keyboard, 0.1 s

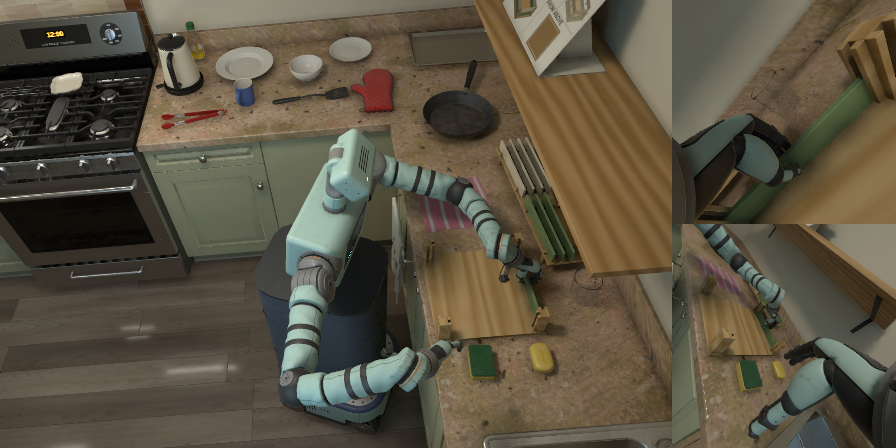R 171 1279 650, 17 98 14, 76 -22 61, 81, tips 13 -10 103, 18 89 104, 3 90 105. L 486 1461 995, 8 100 0, -100 8 -5, 16, tips 13 -25 104, 17 -54 105, 3 -53 105. Base. Camera 2421, -5 76 65, 100 7 0

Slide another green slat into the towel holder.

L> r3 x1
